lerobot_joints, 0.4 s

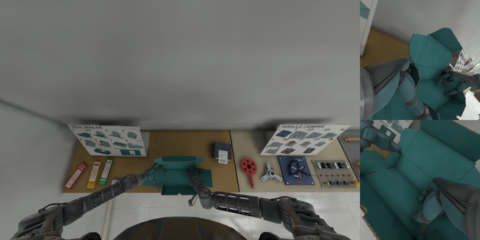R joints 1 39 -88 101 -40 -48 96, 148 -62 777, -5 13 -99, 94 33 -1, 25, tips 14 18 124, 15 74 125, 6 43 74, -10 40 66. L joints -6 47 -69 78 6 36 91, 164 116 809, -28 -90 -35, -96 24 14, 96, tips 15 34 108, 21 -128 109, 4 -128 110, -13 -129 107. Torso joints 557. Base. Head 0 69. Camera 216 0 1696, 36 0 -93, 0 -100 0
{"right_j1.pos": 1.2, "right_j2.pos": 39.5, "right_j3.pos": -87.8, "right_j4.pos": 101.4, "right_j5.pos": -40.0, "right_j6.pos": -48.2, "right_j7.pos": 95.9, "right_grip.pos": 26, "right_thumb_x.pos": 14.2, "right_thumb_y.pos": 18.2, "right_thumb_z.pos": 124.4, "right_index_x.pos": 15.3, "right_index_y.pos": 73.5, "right_index_z.pos": 125.2, "right_middle_x.pos": 6.5, "right_middle_y.pos": 43.4, "right_middle_z.pos": 74.3, "right_ring_x.pos": -9.9, "right_ring_y.pos": 40.2, "right_ring_z.pos": 65.8, "left_j1.pos": -5.8, "left_j2.pos": 46.6, "left_j3.pos": -68.8, "left_j4.pos": 78.2, "left_j5.pos": 6.4, "left_j6.pos": 36.0, "left_j7.pos": 90.5, "left_grip.pos": 100, "left_thumb_x.pos": 15.3, "left_thumb_y.pos": 34.3, "left_thumb_z.pos": 108.0, "left_index_x.pos": 21.1, "left_index_y.pos": -128.0, "left_index_z.pos": 109.0, "left_middle_x.pos": 3.6, "left_middle_y.pos": -128.4, "left_middle_z.pos": 110.1, "left_ring_x.pos": -12.6, "left_ring_y.pos": -128.7, "left_ring_z.pos": 106.5, "t1.pos": 557.5, "forward.pos": 0.0, "left.pos": 0.0, "turn_left.pos": 0.0, "pan.pos": 0.0, "tilt.pos": 68.7}

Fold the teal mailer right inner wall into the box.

{"right_j1.pos": 0.7, "right_j2.pos": 38.5, "right_j3.pos": -87.7, "right_j4.pos": 98.6, "right_j5.pos": -42.2, "right_j6.pos": -47.1, "right_j7.pos": 98.0, "right_grip.pos": 11, "right_thumb_x.pos": 16.2, "right_thumb_y.pos": 29.3, "right_thumb_z.pos": 123.3, "right_index_x.pos": 15.2, "right_index_y.pos": 70.6, "right_index_z.pos": 125.2, "right_middle_x.pos": 6.4, "right_middle_y.pos": 43.3, "right_middle_z.pos": 73.8, "right_ring_x.pos": -9.9, "right_ring_y.pos": 40.2, "right_ring_z.pos": 65.2, "left_j1.pos": -14.4, "left_j2.pos": 40.0, "left_j3.pos": -60.2, "left_j4.pos": 69.9, "left_j5.pos": 6.1, "left_j6.pos": 46.1, "left_j7.pos": 69.2, "left_grip.pos": 100, "left_thumb_x.pos": 15.7, "left_thumb_y.pos": 34.0, "left_thumb_z.pos": 108.2, "left_index_x.pos": 20.9, "left_index_y.pos": -127.2, "left_index_z.pos": 109.5, "left_middle_x.pos": 3.7, "left_middle_y.pos": -128.4, "left_middle_z.pos": 110.1, "left_ring_x.pos": -12.4, "left_ring_y.pos": -128.4, "left_ring_z.pos": 106.9, "t1.pos": 556.3, "forward.pos": 0.0, "left.pos": 0.1, "turn_left.pos": 0.0, "pan.pos": 0.0, "tilt.pos": 68.7}
